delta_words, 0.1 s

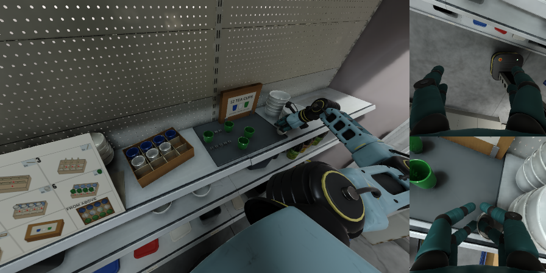R 401 458 570, -25 80 54, 75 -19 63, 6, tips 18 -11 131, 19 11 131, -19 7 129, -19 -7 129. L -522 419 -161, 0 100 0, 74 0 67, 112, tips 19 66 131, 19 -66 131, -19 -66 131, -19 66 131. Base. Head -42 43. Camera 543, 0 69 73, 100 0 0

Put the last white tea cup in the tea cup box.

R left 14 up 51 near 3 ccw 2 close 1t500500500i500500500m500485492r500513493 L right 0 B500500500
